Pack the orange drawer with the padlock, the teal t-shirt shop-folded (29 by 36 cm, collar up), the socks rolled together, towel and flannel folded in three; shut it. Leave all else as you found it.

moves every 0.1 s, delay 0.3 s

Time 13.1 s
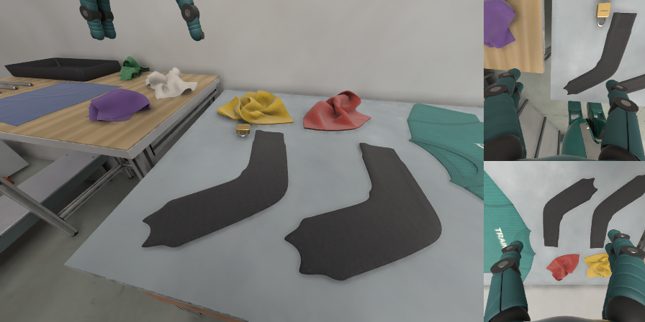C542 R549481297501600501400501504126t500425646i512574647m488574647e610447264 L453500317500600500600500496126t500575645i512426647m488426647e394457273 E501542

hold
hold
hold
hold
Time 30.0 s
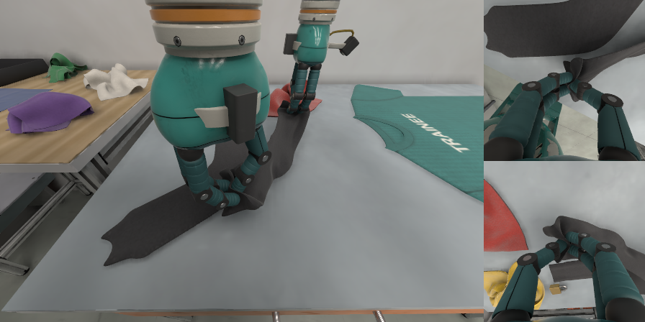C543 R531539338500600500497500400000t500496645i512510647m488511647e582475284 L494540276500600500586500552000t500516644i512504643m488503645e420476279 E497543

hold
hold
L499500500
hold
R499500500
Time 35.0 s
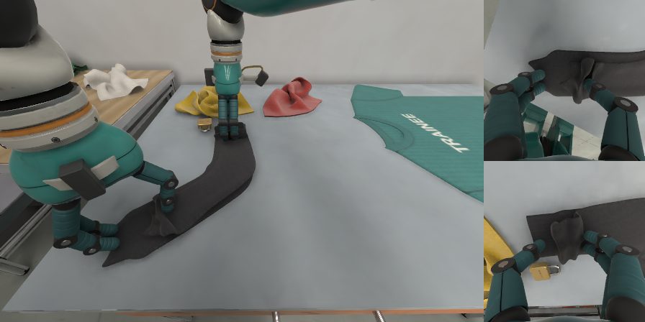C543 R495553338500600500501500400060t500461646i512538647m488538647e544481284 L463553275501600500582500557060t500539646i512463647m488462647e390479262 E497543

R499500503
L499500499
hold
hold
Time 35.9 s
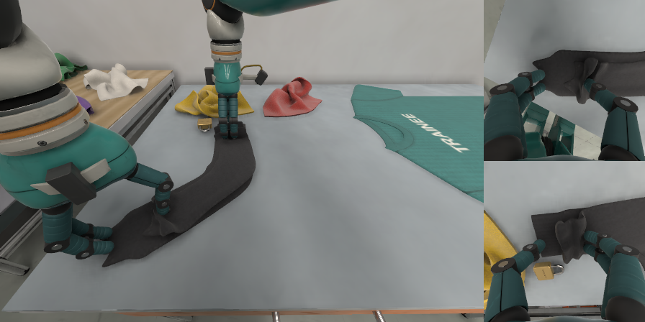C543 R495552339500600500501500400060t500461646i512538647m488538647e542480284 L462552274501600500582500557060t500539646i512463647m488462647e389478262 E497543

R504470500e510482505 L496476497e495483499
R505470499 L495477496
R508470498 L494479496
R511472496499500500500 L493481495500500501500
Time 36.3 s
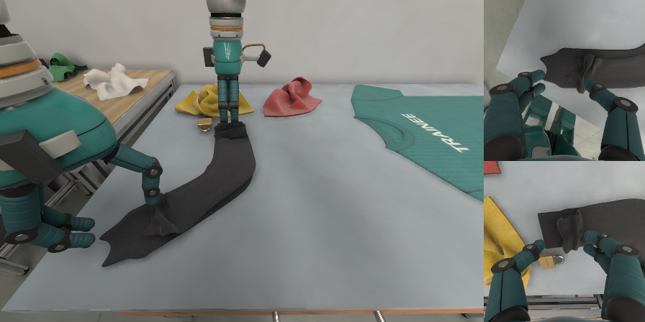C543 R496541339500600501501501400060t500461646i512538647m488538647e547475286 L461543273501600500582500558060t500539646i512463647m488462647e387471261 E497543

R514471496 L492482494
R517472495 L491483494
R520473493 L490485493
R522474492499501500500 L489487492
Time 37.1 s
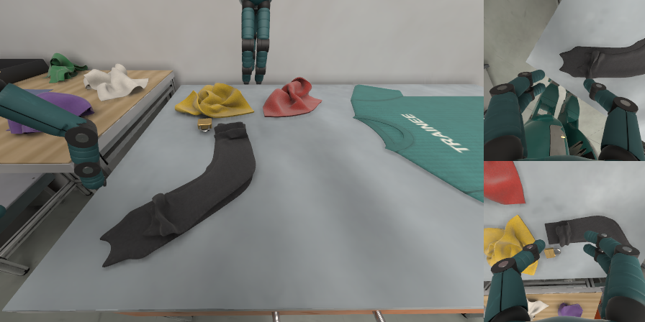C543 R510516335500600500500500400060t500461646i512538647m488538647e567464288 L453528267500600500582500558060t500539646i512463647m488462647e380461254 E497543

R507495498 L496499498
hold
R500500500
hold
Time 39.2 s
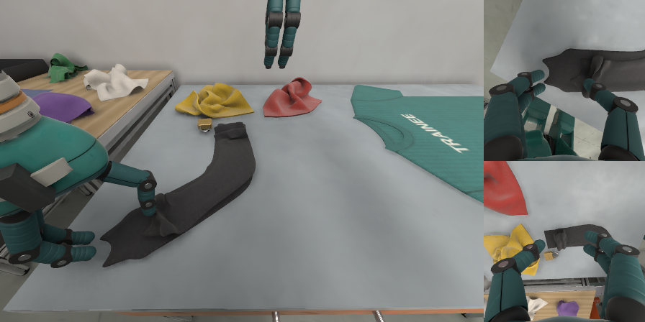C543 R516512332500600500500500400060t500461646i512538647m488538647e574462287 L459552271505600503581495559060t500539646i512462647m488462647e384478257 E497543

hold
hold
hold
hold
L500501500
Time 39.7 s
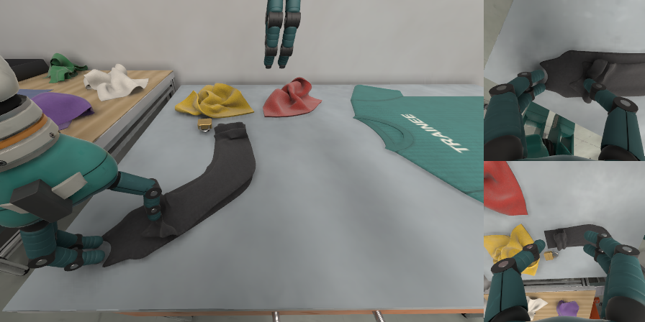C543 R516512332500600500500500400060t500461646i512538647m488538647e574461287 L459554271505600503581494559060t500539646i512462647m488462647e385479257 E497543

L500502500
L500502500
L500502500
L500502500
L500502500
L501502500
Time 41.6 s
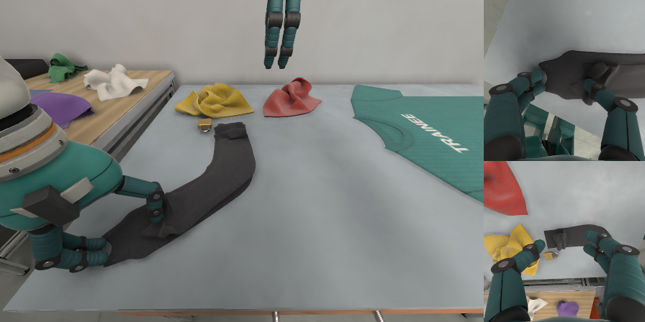C543 R516512332500600500500500400060t500461646i512538647m488538647e574462287 L460556271504600503581494559056t500537646i512464647m488464647e385480257 E497543

Lt500495500i500505500m500505500
Lt500495500i500505500m500505500
Lt500495500i500505500m500505500
Lt500495500i500505500m500505500
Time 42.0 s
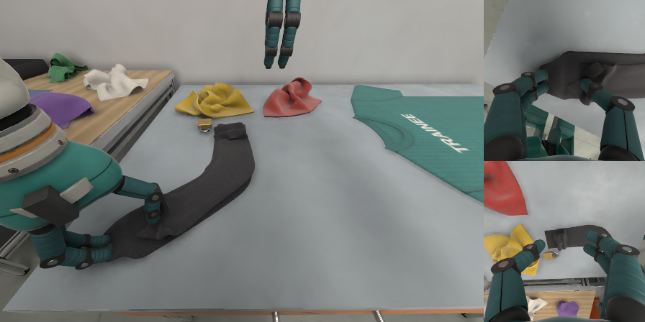C543 R516512332500600500500500400060t500461646i512538647m488538647e574462287 L460556271505600504581494559047t500533646i512469647m488469647e385480257 E497543

Lt500495500i500505500m500505500
Lt500495500i500505500m500505500
Lt500494500i500505500m500505500
Li500505500m500505500
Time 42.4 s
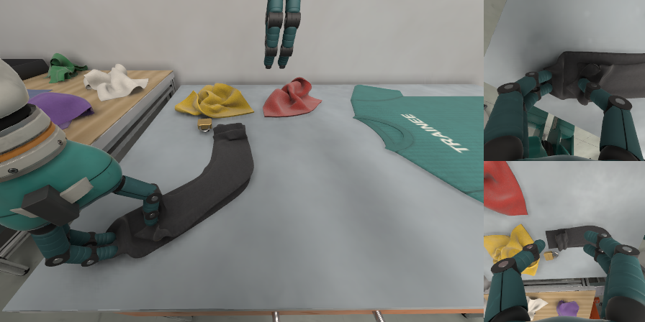C543 R516512332500600500500500400060t500461646i512538647m488538647e574462287 L460556272505600504581494559038t500529646i512474647m488475647e385480257 E497543

Lt500494500i500505500m500505500
Lt500494500i500505500m500505500
Lt500494500i500505500m500505500
Lt500494500i500505500m500505500
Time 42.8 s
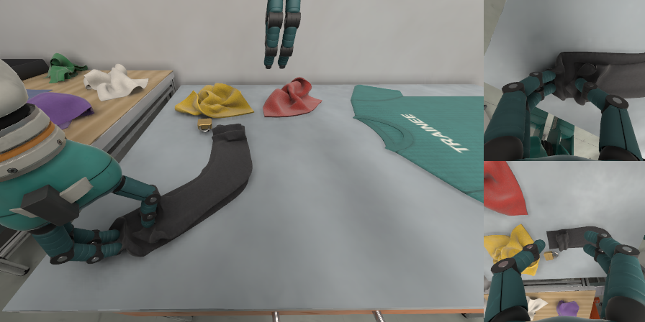C543 R516512332500600500500500400060t500461646i512538647m488538647e574462287 L460556272505600504581493559027t500525646i512480647m488480647e385480257 E497543

Lt500494500i500505500m500505500
Lt500494500i500505500m500505500
Lt500494500i500505500m500505500
Lt500494500i500505500m500506500
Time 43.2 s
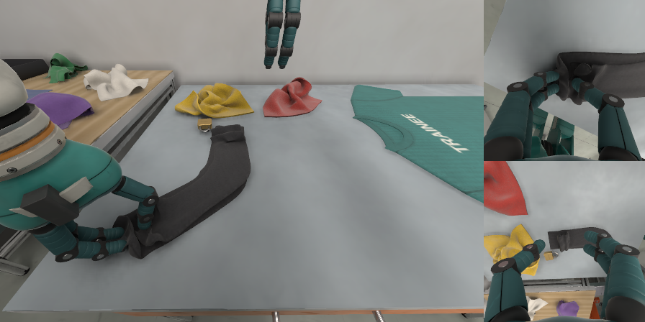C543 R516512332500600500500500400060t500461646i512538647m488538647e574462287 L460556272505600504581493559015t500518646i512486647m488487647e385480257 E497543

Lt500494500i500506500m500506500
Lt500500499i500506500m500506500
L499502499t500501500i500506500m500506500
Li500506499m500507499
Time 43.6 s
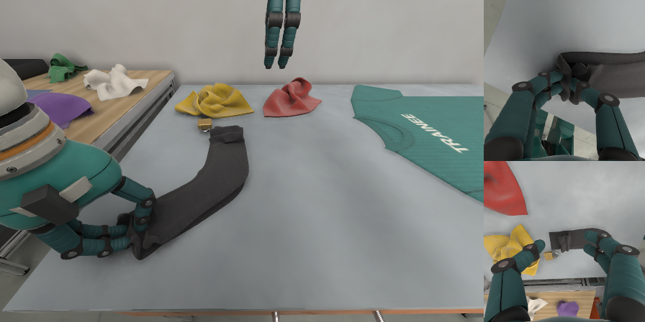C543 R516512332500600500500500400060t500461646i512538647m488538647e574462287 L460556272505600504581493559005t500513646i512491647m488492647e385480257 E497543

Lt500499500i500502499m500502499
Lt500489496i500508496m500509496
L499503500t500479490i500515492m500516491
Lt500473485i500520489m500521488
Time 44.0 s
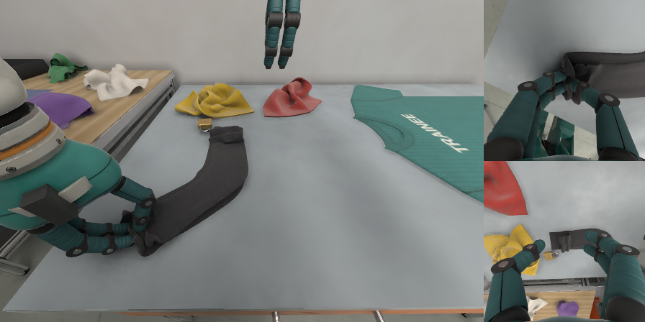C543 R516512332500600500500500400060t500461646i512538647m488538647e574462287 L460556271505600504581494559001t500514646i512496647m488496647e385480257 E497543

L499502499
hold
hold
L500502500
hold
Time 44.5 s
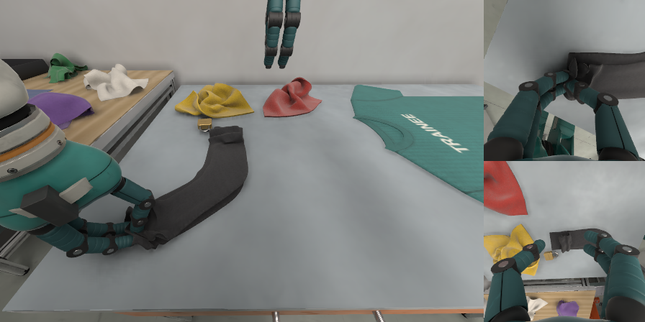C543 R516512332500600500500500400060t500461646i512538647m488538647e574462287 L460556271505600504581494559000t500511644i512498646m488497646e385480257 E497543

hold
hold
L500503500
hold
L499502500
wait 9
R504500500500502500500 L500500500499500501500
R510499499500503500500 L500498500499500502500
R517498497500504500500 L500496500498500503500
R521497496500505500500 L501493500497500504500
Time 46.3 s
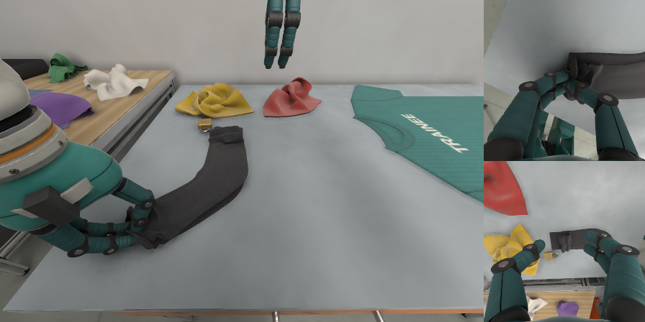C543 R516512332500600500500500400060t500461646i512538647m488538647e574462287 L460556271505600503581494559000t500511644i512498646m488497646e385480257 E497543

R524497495500506500500 L502491501497500504500
R526498495500507500500 L502491501497500504500
R527498494500507500500 L502491502497500504500
R527498493500507500500 L502492502496500504500
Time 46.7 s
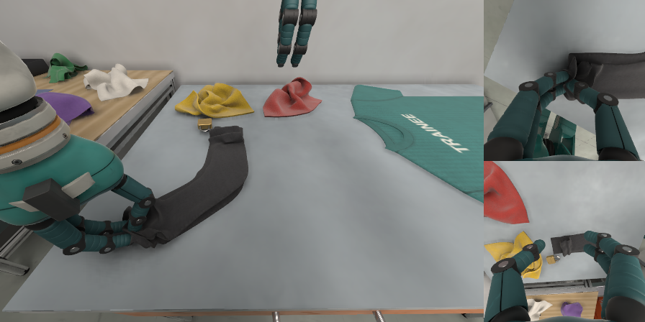C543 R524511331500600500493500400060t500461646i512538647m488538647e583461285 L460554271500600500581500559000t500511644i512498646m488497646e388478260 E497543

R526499493499507500500 L502493502496500505500
R526499493499507500500 L503493501497500505500
R526499492500507500500 L503494502497500505500
R526499492500507499500 L503495503496500505500
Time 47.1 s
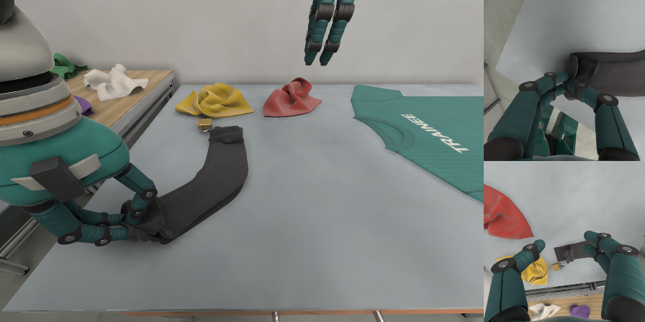C543 R536510328500600501482500402060t500461646i512538647m488538647e594462281 L461550272494600495581508559000t500511644i512498646m488497646e392477264 E497543

R526500492500506499500 L504496503495500506500
R526500491500505500500e522495486 L506496503494500508500
R526500490499505500500 L507496505494500508500
R526501489499505500500 L508496506494500508500
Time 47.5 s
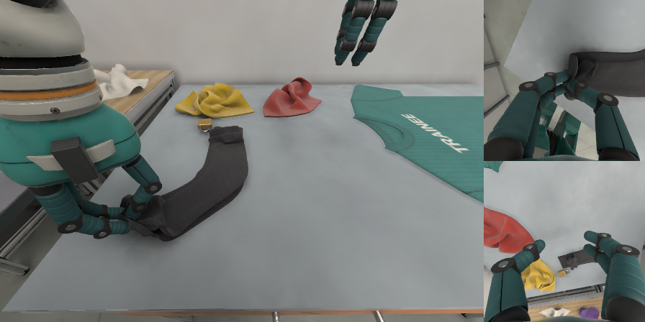C543 R547509324500600500472501404060t500461646i512538647m488538647e604461275 L462547273486598490580517558000t500511644i512498646m488497646e398476269 E497543

R526501488500506500500 L509497506493500509500
R525500488500506500500 L510497506493500509500
R525500488499505500500 L510497506494500508500e528493513
R524500488499505500500 L510498507494500508500e529487513
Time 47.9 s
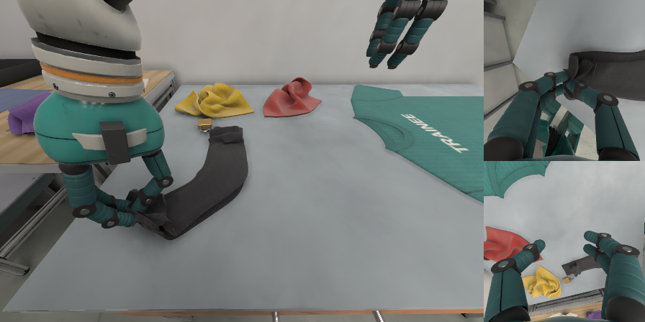C543 R558509319500600500464500407060t500461646i512538647m488538647e613460268 L464546275473595481576533556000t500511644i512498646m488497646e409476275 E497543

R523500489500505500500 L510499507494500508500e531487512
R523500489500505500500 L509500506494501508500e532489509
R522500489500504500500 L509502506493501509500e533491508
R521500490500504500500 L509503506493500509500e535494506
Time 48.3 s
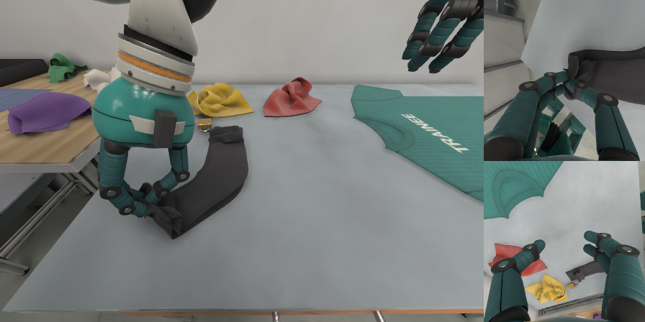C543 R570509313500600500456500410060t500461646i512538647m488538647e621458260 L469544278460587471570549551000t500511644i512498646m488497646e422471280 E497543

R521501491500504500500 L509506506493500509500e535498504
R520499491500504500500 L509506507494500509500e536499502
R518501491499503500500 L509508505494500508500e536502500
R516501492500503500500 L508507505495500507500e533503498
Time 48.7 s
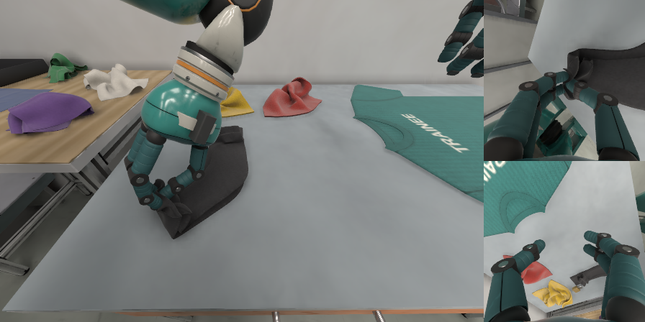C543 R579509309500600500451500413060t500461646i512538647m488538647e627455252 L472545280450579464564562546000t500511644i512498646m488497646e437469283 E497543

R512500494500503500500 L506506504496500506500e527504498
R508500496 L504505503497500504500e519504498
R504500498 Le510502499
hold
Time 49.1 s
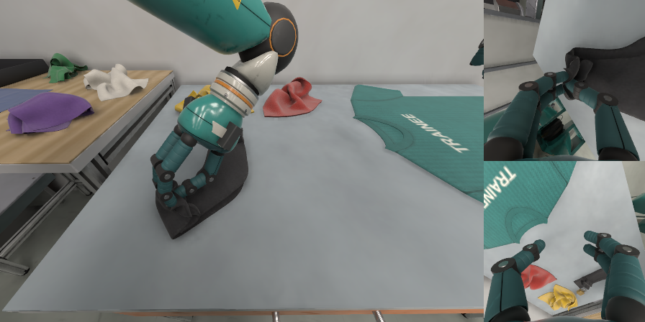C543 R586509305500600501446501416060t500461646i512538647m488538647e631453245 L475548283441569457555573541000t500510644i512498646m488497646e451470282 E497543

hold
hold
hold
R500500500 L501501501501500499500
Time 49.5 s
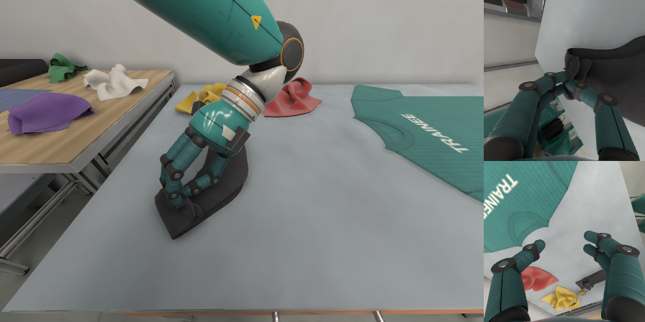C543 R588509305500600500446500416060t500461646i512538647m488538647e631453245 L476549283439566456553575539000t500510644i512498646m488497646e454471281 E497543

L501501501502500497500
L502502501504500495500
L503503502505500493500
L503503502506500492500
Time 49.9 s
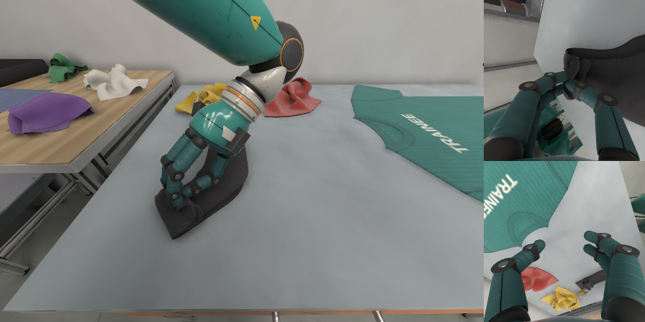C543 R588509305500600500446500416060t500461646i512538647m488538647e631453245 L476549284441569458556572541000t500510644i512498646m488497646e453470282 E497543

L503503503506500491500
L503503502506500491500
L503503502506500492500
L502503502505500494500
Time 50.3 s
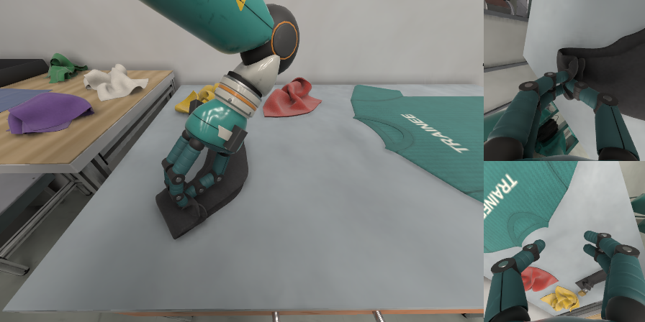C543 R588509305500600500446500416060t500461646i512538647m488538647e631453245 L478551285449578463563563546000t500510644i512498646m488497646e447467283 E497543

L501502501503500496500
L501501500
hold
hold
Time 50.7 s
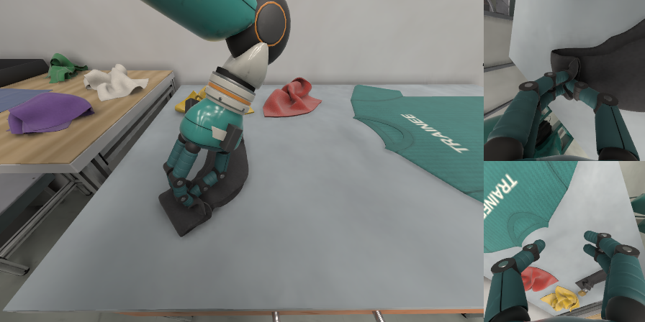C543 R588509305500600500446500416060t500461646i512538647m488538647e631453245 L479552285457585469569553550000t500510644i512498646m488497646e442465283 E497543

L500500500t500477487
Lt500484492i500509494m500511493
L501499501t500500498i500493499m500494498
L501498501t500512501i500481501m500482500
Lt500515502i500480501m500481500
L500499500i500483501m500484501
L501499500t500506501i500493500m500493500
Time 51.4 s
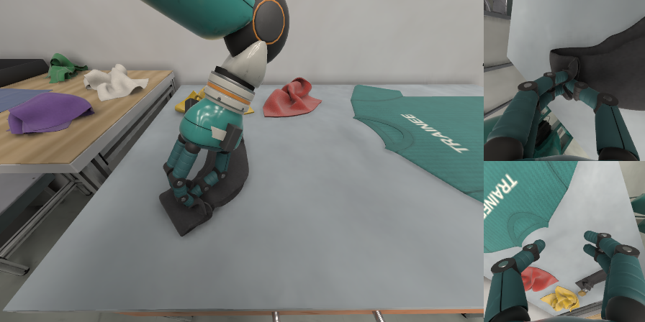C543 R588509305500600500446500416060t500461646i512538647m488538647e631453245 L479552286457585469569553550004t500512643i512492645m488491645e443465283 E497543

L501498501t500501500
Lm500501500
L501499500
hold
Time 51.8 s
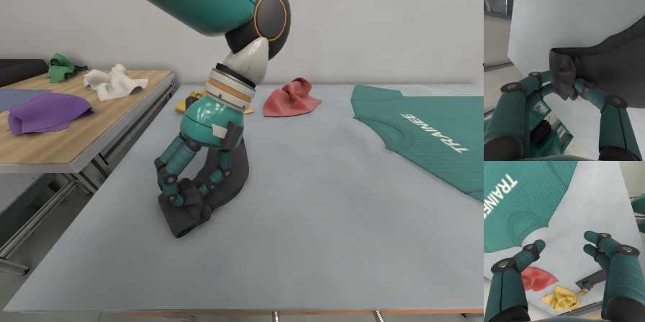C543 R588509305500600500446500416060t500461646i512538647m488538647e631453245 L480551286457585469569553550030t500524645i512477646m488477646e443464283 E497543

hold
hold
L501496502501500498500t500509500i500491500m500490500
L503491503503500496500t500518500i500483500m500482500
L504487504504500494500i500483500m500483500
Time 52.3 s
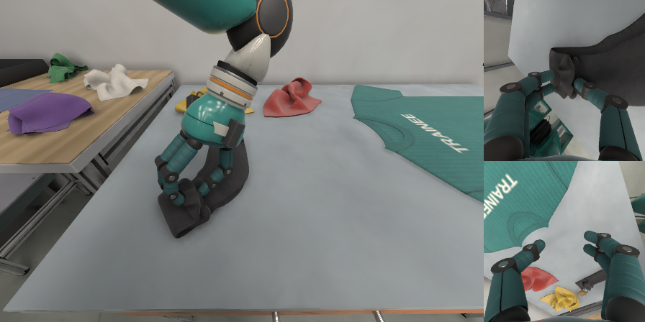C543 R588509305500600500446500416060t500461646i512538647m488538647e631453245 L480551286457585469569553550030t500524645i512477646m488478646e443464283 E497543

L505484504505500493500
L503484503506499492500i500495500
L501485501507499491500
L498486499507500491500
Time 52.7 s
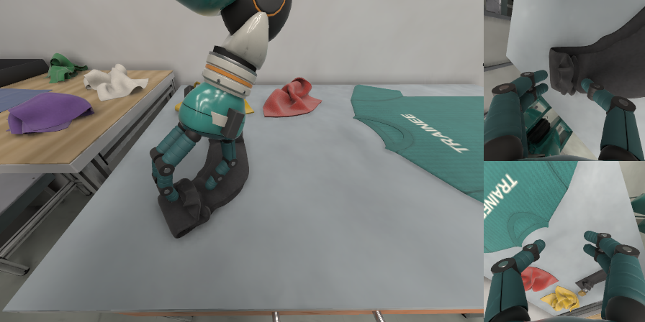C543 R588509305500600500446500416060t500461646i512538647m488538647e631453245 L482546288464590474573544552063t500540645i512461646m488461646e438459283 E497543

L497487498507500491500
L496489497506500490500
L494490496506500491500
L492490495507500491500
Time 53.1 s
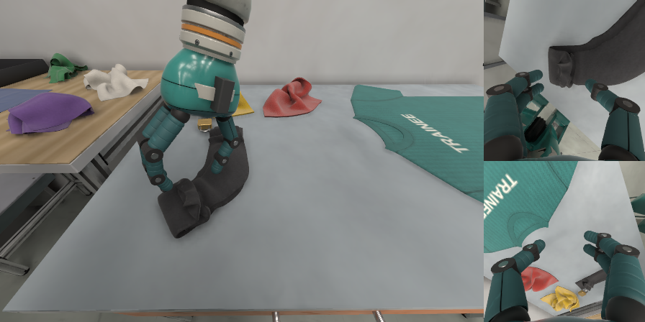C543 R588509305500600500446500416060t500461646i512538647m488538647e631453245 L482540288475595483577530556065t500542645i512459646m488460646e428453282 E497543

L491491494507500491500
L488492492507500491500
L487494491506500491500
L486496490506500491500
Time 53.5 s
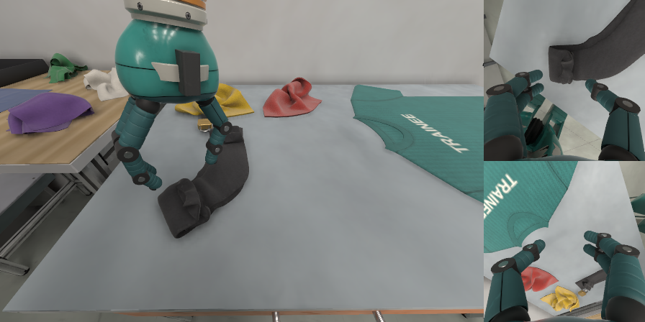C543 R588509305500600500446500416060t500461646i512538647m488538647e631453244 L479536286490599493580513558065t500542645i512459646m488460646e415448278 E497543

L485498489506500492500
L488499491504500494500
L491499494502500496500e485496490
L495500497501500498500
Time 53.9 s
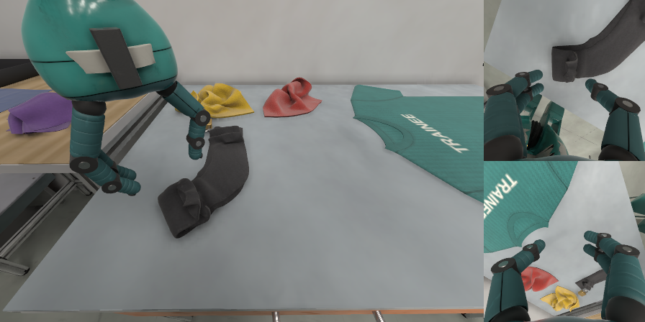C543 R588509305500600500446500416060t500461646i512538647m488538647e631453244 L474533282503600503581496558065t500542645i512459646m488460646e401447271 E497543

L499500499
hold
hold
L500503500501500498500
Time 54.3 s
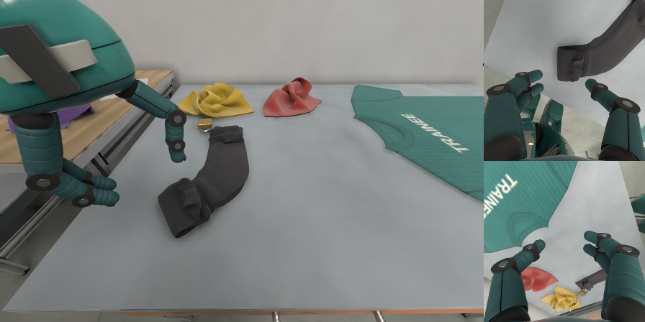C543 R588509305500600500446500416060t500461646i512538647m488538647e631453245 L471533280509599506581489558065t500542645i512459646m488460646e397446268 E497543

L501507500503500496500
L501511500505499494500
L501515501506499493500
L502517501507500491500
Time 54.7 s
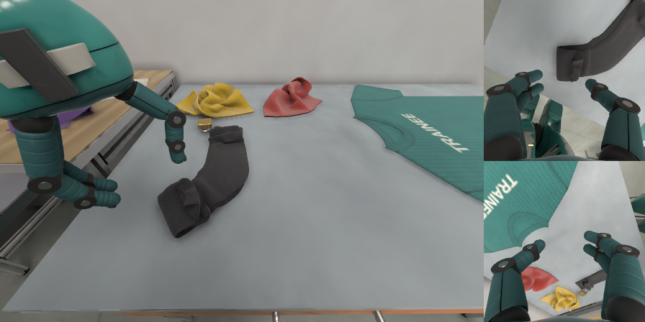C543 R588509305500600500446500416060t500461646i512538647m488538647e631453245 L471534280512599508580486558065t500542645i512459646m488460646e396447267 E497543

L503518501508500490500
L503518501507500491500
L503518502506500492500
L503517503
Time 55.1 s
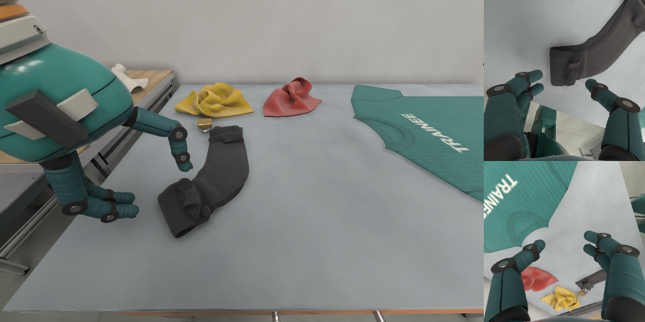C543 R588509305500600500446500416060t500461646i512538647m488538647e631453245 L472541280524595518577470556065t500542645i512459646m488459646e390455264 E497543

L503515503501499498500
L503512502
L502508501e504504503
L501504501
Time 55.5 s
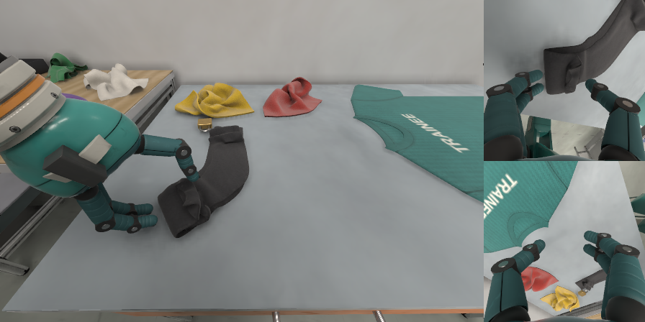C543 R588509305500600500446500416060t500461646i512538647m488538647e631453245 L474550281531592523574461554065t500542645i512459646m488459646e388463263 E497543

hold
hold
hold
L500502500
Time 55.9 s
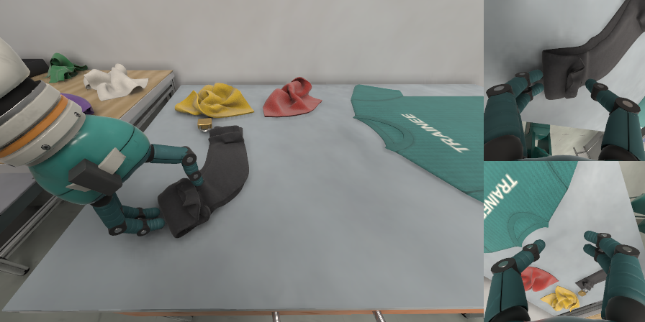C543 R588509305500600500446500416060t500461646i512538647m488538647e631453245 L475551282531592523574461554065t500542645i512459646m488459646e389464263 E497543

L500503500
L500504500
L500504500
L500503500
L500503500
L500504500
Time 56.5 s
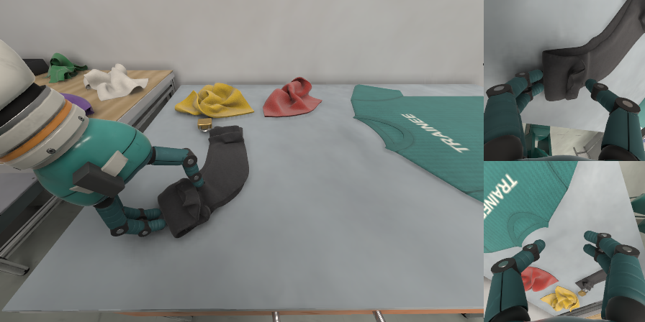C543 R588509305500600500446500416060t500461646i512538647m488538647e631453245 L475553282531592523574461554065t500542645i512459646m488459646e389466263 E497543

L500500500
Li500499501
hold
hold
